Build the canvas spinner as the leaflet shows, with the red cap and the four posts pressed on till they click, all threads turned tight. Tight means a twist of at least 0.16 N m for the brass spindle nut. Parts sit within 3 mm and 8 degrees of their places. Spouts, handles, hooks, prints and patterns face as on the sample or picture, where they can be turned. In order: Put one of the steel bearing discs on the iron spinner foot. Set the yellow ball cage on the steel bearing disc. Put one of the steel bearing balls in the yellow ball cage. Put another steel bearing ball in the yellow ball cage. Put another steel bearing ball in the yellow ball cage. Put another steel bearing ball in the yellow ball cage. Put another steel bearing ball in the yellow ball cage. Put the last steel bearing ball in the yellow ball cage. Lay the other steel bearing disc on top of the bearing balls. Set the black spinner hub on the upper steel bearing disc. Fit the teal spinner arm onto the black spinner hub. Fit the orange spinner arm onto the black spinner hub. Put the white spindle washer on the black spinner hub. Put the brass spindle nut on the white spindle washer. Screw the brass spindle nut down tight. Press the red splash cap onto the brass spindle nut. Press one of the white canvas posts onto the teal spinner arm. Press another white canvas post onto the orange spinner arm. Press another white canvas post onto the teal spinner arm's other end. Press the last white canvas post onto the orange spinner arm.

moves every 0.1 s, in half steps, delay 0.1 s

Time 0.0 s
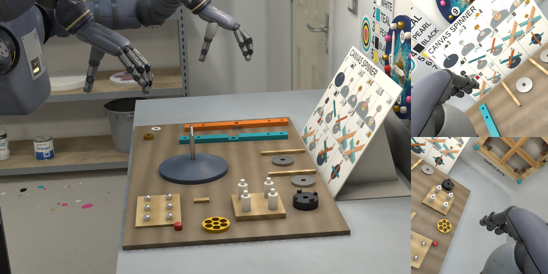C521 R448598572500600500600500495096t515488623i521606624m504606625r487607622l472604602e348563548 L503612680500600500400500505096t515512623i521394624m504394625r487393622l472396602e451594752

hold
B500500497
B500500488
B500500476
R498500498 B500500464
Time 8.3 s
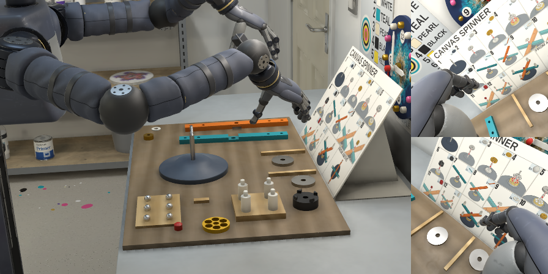C521 R532636631484593533591501541096t515488623i521606624m504606625r487607622l472604602e455603556 L520612678500600500400500493096t515512623i521394624m504394625r487393622l472396602e461594743

R519496590479484488500e546460576
R514492579481486488500e535458567
R511490567483488488500e524462558
R510492553485490488500e522468554
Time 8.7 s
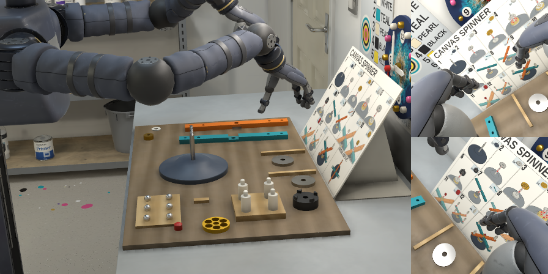C521 R537636651488598516586502551096t515488623i521606624m504606625r487607622l472604602e465594573 L520612678500600500400500493096t515512623i521394624m504394625r487393622l472396602e461594743

R508492541487494489500e515472543
R507492529489496491500e512478535
R504494520493496495500e504486520
R501498510496498496500
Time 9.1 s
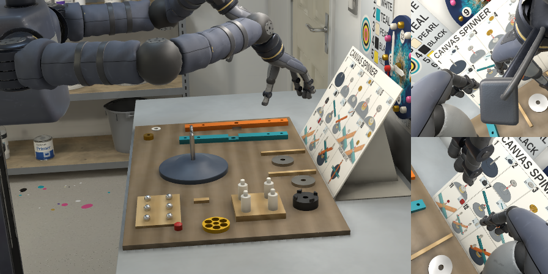C521 R539634660495600505583501556096t515488623i521606624m504606625r487607622l472604602e468588583 L520612678500600500400500493096t515512623i521394624m504394625r487393622l472396602e461594743

hold
R500498500500500500500
hold
hold
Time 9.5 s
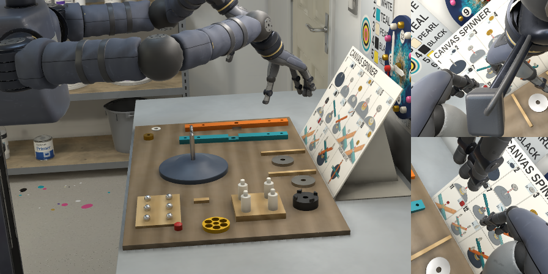C521 R539634661497600503583501556096t515488623i521606624m504606625r487607622l472604602e469587585 L520612678500600500400500493096t515512623i521394624m504394625r487393622l472396602e461594743

hold
Ri499500500m500490500r500497501
Ri497500500m500466493r500476499l501488505
Ri495500500m501446471r501442481l505457504
Ri495500500m502452457r502441455l507438480
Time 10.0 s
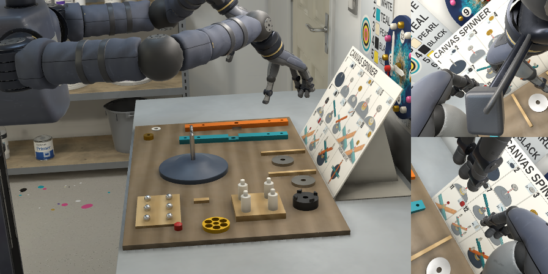C521 R539634661497600504583501556090t515488623i519606624m504581621r487589622l473596606e469587585 L520612678500600500400500493096t515512623i521394624m504394625r487393622l472396602e461594743

Rm501475463r503464451l505452456
Rl503480459
Rm501498493
Rm501500495r500500497l500501492
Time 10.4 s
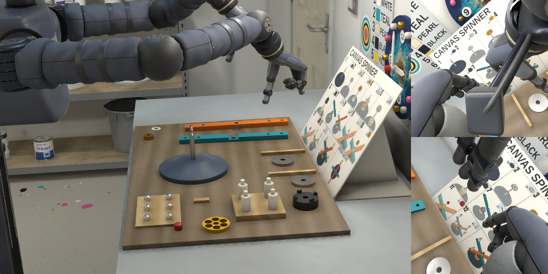C521 R539634661497600504583501556072t515488623i515605624m506544579r490539571l479538565e469587584 L520612678500600500400500493096t515512623i521394624m504394625r487393622l472396602e461594743

Rr500500498
Rr500500498
Rr500500498
Rr500500498
R500504500t500505502i500489502r500501498 L500500502
R500520500t500512502i500483502 L499500508500504500500
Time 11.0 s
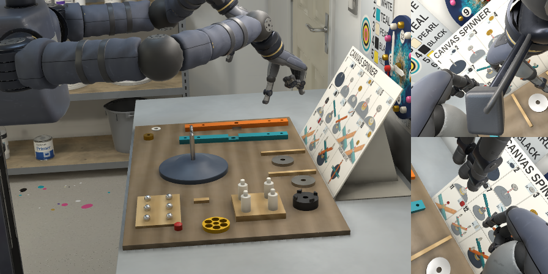C521 R539634661497600504583501556072t515488623i515605624m507544575r490539568l478539560e469587584 L520612678500600500400500493096t515512623i521394624m504394625r487393622l472396602e461594743

R498540500t500511501i500485501 L497504514500510500500
R498566500t500512500i500496500 L498520520500522500500
R500584500t500506500 L499536524500534500500
R500596500t500515500i501482499m500500498r500500498l501500498e500546504 L499544526500538498500
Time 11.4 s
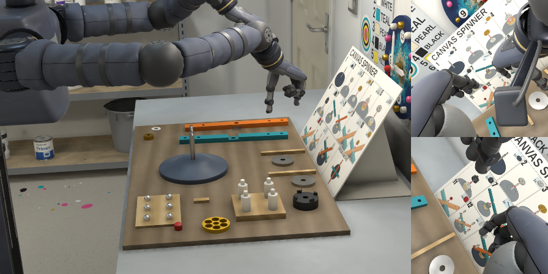C521 R539642661497600504582501557050t515501625i515589626m507544575r490540566l478539560e469592584 L520614681500600500400500502096t515512623i521394624m504394625r487393622l472396602e459596747

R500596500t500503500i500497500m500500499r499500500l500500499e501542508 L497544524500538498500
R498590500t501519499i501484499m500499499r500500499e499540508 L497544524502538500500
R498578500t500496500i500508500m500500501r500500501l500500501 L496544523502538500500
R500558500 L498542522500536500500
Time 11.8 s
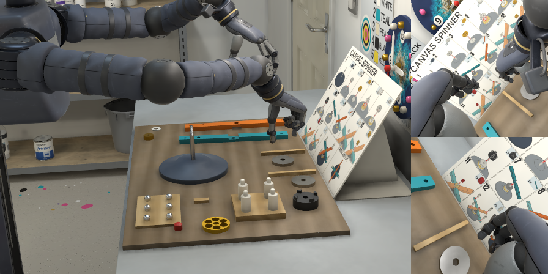C521 R539663661496600503583501557034t515512625i515580626m507544574r490540565l478539559e469601586 L520624686501600501405501531096t515512623i521394624m504394625r487393622l472396602e454604757

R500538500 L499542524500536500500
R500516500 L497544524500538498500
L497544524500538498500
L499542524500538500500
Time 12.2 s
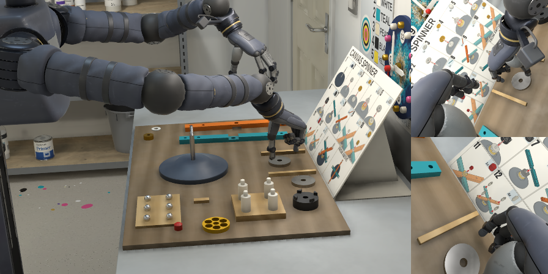C521 R539672661497600503582501557043t515507625i515587626m507544574r490540566l479539560e469606587 L519633691502600501417501556096t515512623i521394624m504394625r487393622l472396602e449610763

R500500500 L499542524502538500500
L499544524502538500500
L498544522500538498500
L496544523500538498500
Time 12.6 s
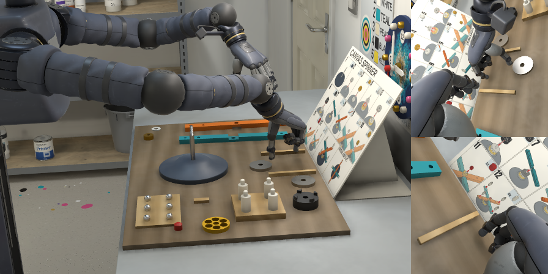C521 R539672661497600503583501556044t515506625i515587626m507544574r490540566l479539560e469606587 L519642697502600501437501577096t515512623i521394624m504394625r487393622l472396602e446614766

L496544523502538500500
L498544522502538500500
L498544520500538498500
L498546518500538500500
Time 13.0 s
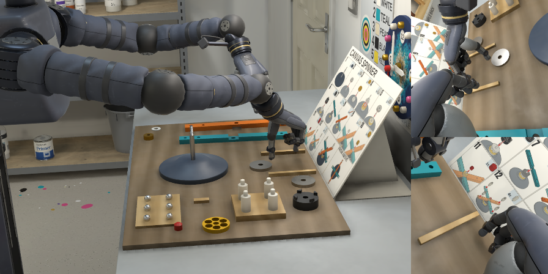C521 R539672661497600504583501556044t515506625i515587626m507544574r490540566l479539560e469606587 L518652702503600501461501592096t515512623i521394624m504394625r487393622l472396602e445618766

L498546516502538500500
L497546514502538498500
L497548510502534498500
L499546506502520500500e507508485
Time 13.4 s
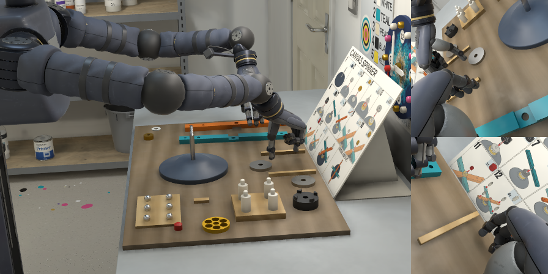C521 R539672661497600504583501556044t515506625i515587626m507544574r490540566l479539560e469606587 L518662705504600500489500599096t515512623i521394624m504394625r487393622l472396602e446622762

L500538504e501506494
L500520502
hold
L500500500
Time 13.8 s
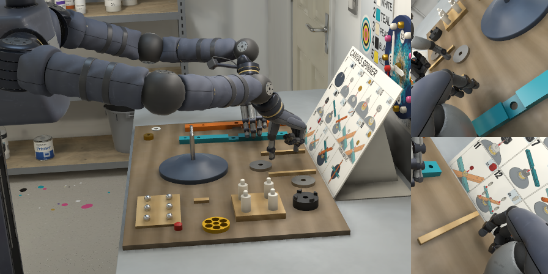C521 R539672661497600504583501556044t515506625i515587626m507544574r490540566l479539560e469606587 L518670706504600500498500600096t515512623i521394624m504394625r487393622l472396602e447623760

hold
R496500496
R481500492
R464498484
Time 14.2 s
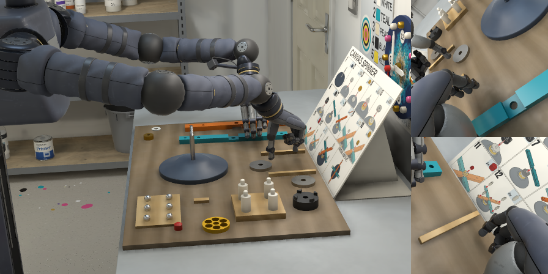C521 R538672661497600504582501557044t515506625i515587626m507544574r490540566l479539560e468606587 L518670706504600500498500600096t515512623i521394624m504394625r487393622l472396602e447623760

R445498476
R437500470e482486442
R447500477
R466500485
